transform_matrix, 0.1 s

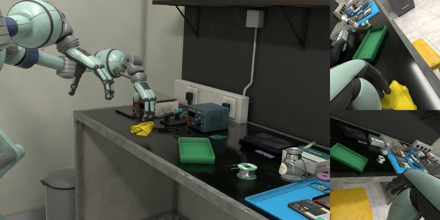R 482 15 227, 0 0 -100, 100 0 0, 96, tips 15 -12 123, 21 106 124, 4 106 125, -13 107 122. L 535 411 64, -10 6 -99, -80 58 11, 26, tips 15 -26 124, 23 -67 125, 6 -68 125, -10 -40 66. Camera 911 -1066 460, -18 95 -23, 98 20 4
right matrix: -0.001 1.000 0.000 0.482 1.000 0.001 -0.001 0.015 -0.001 0.000 -1.000 0.227; gripper: 0.096; thumb: 0.015 -0.012 0.123; index: 0.021 0.106 0.124; middle: 0.004 0.106 0.125; ring: -0.013 0.107 0.122
left matrix: -0.588 -0.803 -0.097 0.535 -0.809 0.585 0.061 0.411 0.008 0.114 -0.993 0.064; gripper: 0.026; thumb: 0.015 -0.026 0.124; index: 0.023 -0.067 0.125; middle: 0.006 -0.068 0.125; ring: -0.010 -0.040 0.066

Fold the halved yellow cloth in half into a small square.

right matrix: -0.001 1.000 0.001 0.482 1.000 0.001 -0.001 0.015 -0.001 0.001 -1.000 0.227
left matrix: -0.583 -0.813 -0.013 0.534 -0.813 0.583 0.000 0.416 0.007 0.011 -1.000 0.053; gripper: 0.017; thumb: 0.015 -0.028 0.124; index: 0.023 -0.066 0.125; middle: 0.006 -0.067 0.125; ring: -0.010 -0.041 0.066
